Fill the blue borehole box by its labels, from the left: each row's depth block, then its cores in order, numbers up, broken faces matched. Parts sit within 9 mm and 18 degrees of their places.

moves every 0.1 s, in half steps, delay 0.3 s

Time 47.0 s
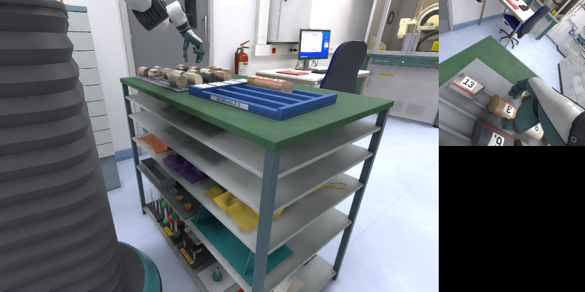C524 R466522564493600494579509561051t515514624i524580626m506580626r490541566l478539560e442477470

R503542492
R500534496502502499500
R498522496
R498512496
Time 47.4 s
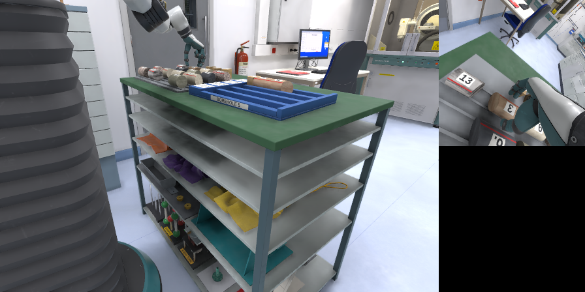C524 R467528563493600494579509561056t515511624i524582626m506582626r490541566l478539560e442478469

hold
hold
hold
hold
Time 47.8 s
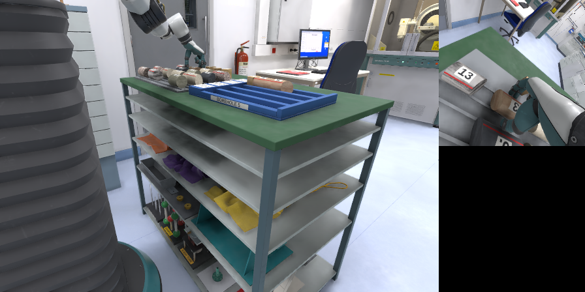C524 R467534563493600495579509561056t515511624i524582626m506582626r490541566l478539560e440479469

hold
Rt500506500i500495500m500494500
hold
Ri500495500m500494500
Rt500504500i500494500m500499500
R498496496t500499500i500494500
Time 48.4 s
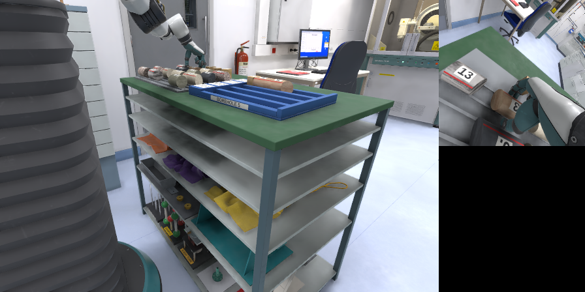C524 R468534563493600495579509561050t515514624i524580626m506579626r490541566l478539560e440479469

Rt500506499i499497499m500496498
Rt501520496i499491498m500489497r500500498l501501498
Rt502533491i498485496m500484495r500500497
R498486496t503535490i498483496m499483495l501500497
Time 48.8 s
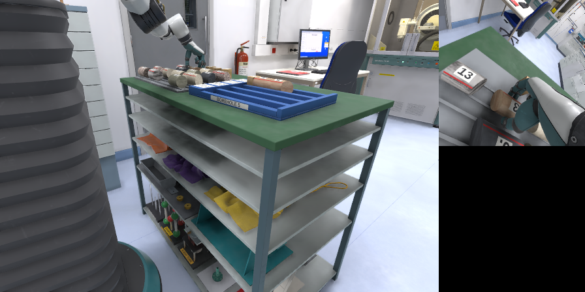C524 R468534563493600495579508560046t515515624i524576626m506576625r490541566l478539560e440479469

R498472496t503536489i498482496m499482494r500500497l500500498
R503444497500496500500r500500497l500500498
R506416498498488501500r500500497l500500498
R512404497496470502500r500500497l501501498
R521418498495446504500
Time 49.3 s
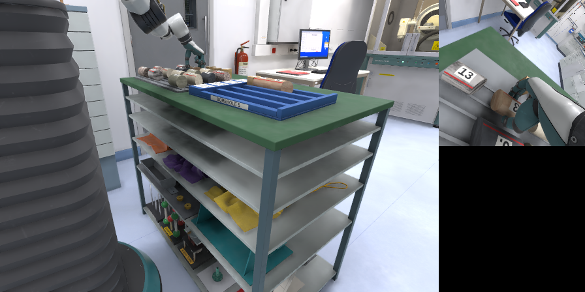C524 R467533563493600495579509560042t515518624i523575625m506575625r490541562l479540557e440479469

R524442496495428504500r500501497l500501498
R520464496496420502500
R510476493498418501500
R499484492500418500500m500482495r499501499l500501498
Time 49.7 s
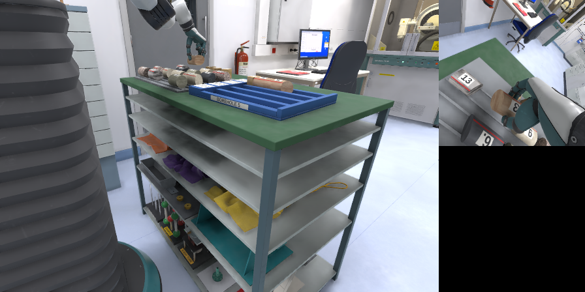C524 R470518563493599491566511574042t515518624i523575625m506575625r490541559l479540554e450475467

R487490486501420502500
R478496479501420502500
R471500473501420502500
R464502467501418502500
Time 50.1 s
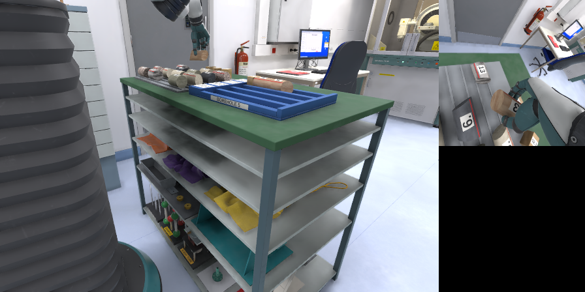C524 R473514562499599487519513597042t515518624i523575625m506575625r490542557l478541552e461469464

R459502461501418502500
R456502453499418503500
R458500448498418501500
R460498443499418503500
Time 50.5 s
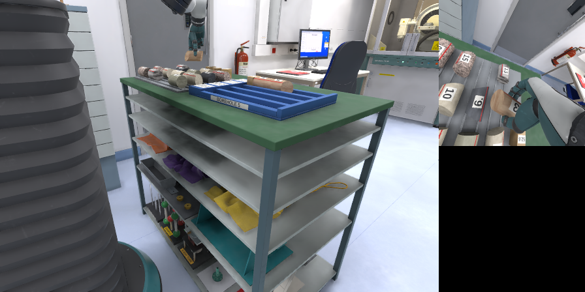C524 R468515558505599488467513593042t515518624i524575625m506575625r490542556l478542551e466465462

R467496438499418503500
R474494435499418503500
R486492432498418501500
R496492430498418501500
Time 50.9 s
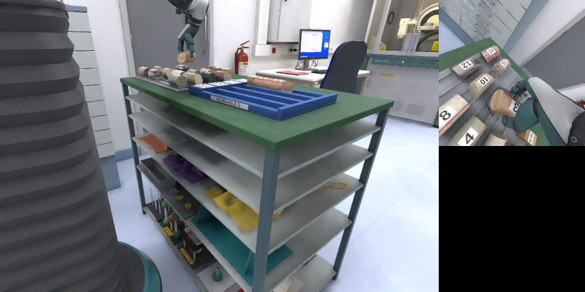C524 R460516550510599491423513563042t515518624i524575625m506575625r490542556l478542551e469463461

R508494427498420501500
R521494426498418501500
R536496426498420501500
R550498424498418501500
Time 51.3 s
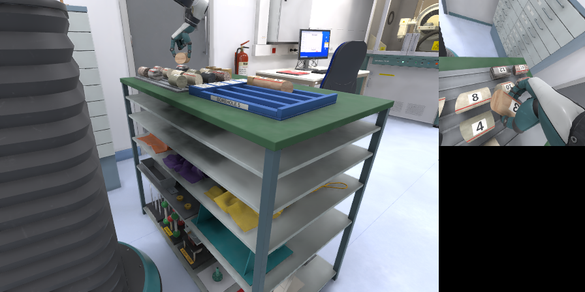C524 R457516538512599497402512514042t515518624i524575625m506575625r490542556l478542551e471461460

R566500424498418501500
R579502425499418503500
R584502432499424503500
R581500440499434503500
